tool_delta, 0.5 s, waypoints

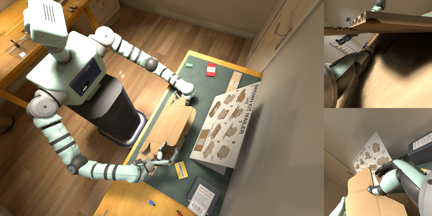R -13 734 140, 41 -1 91, 91 7 -41, 38, tips 13 15 104, 18 65 106, 3 66 105. L 22 924 347, -15 94 -30, 43 34 84, 27, tips 46 -87 63, 22 -123 78, 3 -131 81. Base. Camera 1734, -7 91 42, 100 7 0

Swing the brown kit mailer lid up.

R549393505500497453501t500500500i500500500m500500500 L500505509494500500485t501502500i499516514m501513515 B500500500
